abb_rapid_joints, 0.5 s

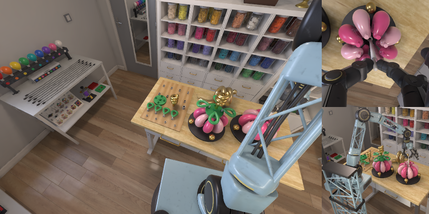R joints -2 24 -42 109 15 49 31, 572 -342 281, 2 -11 -99, 22 -97 11, 2, tips 0 -15 175, 30 94 176, 0 11 177, -30 99 175. Torso joints 635. Base. Camera 13 220 849, 59 14 -79, 22 -97 0
MoveAbsJ [-2.2,23.8,-42.1,108.7,15.1,49.4,31.2], vmax, fine, tool0;
g_MoveTo 2.3;
Set_thumb [0.0,-14.7,175.0];
Set_index [30.3,94.0,175.9];
Set_middle [0.0,10.9,177.3];
Set_ring [-30.3,99.5,174.9];
Set_torso [635.0];
Set_base [0.0,0.0,0.0];

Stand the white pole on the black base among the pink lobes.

MoveAbsJ [-2.1,24.1,-41.8,109.2,15.5,48.4,31.0], vmax, fine, tool0;
g_MoveTo 0.0;
Set_thumb [0.0,-5.0,171.0];
Set_index [30.3,94.1,175.8];
Set_middle [0.0,-3.8,170.7];
Set_ring [-30.3,99.3,175.0];
